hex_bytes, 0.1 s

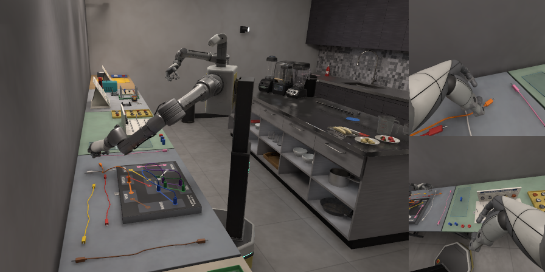R -224 354 2393, 31 73 -61, -94 31 -12, 14, tips 16 29 122, 18 72 124, 7 47 81, -11 44 71. L -558 664 1594, -16 78 60, 97 0 26, 16, tips 16 -28 122, 18 -73 123, 7 -47 80, -11 -43 71. Base. Camera 759, 1 32 95, 100 -4 0

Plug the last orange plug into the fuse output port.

800800800800800800DC78008008008008008008008008008008008007C280588E7F87F5802D97800800800800800800800800800800800800800800800
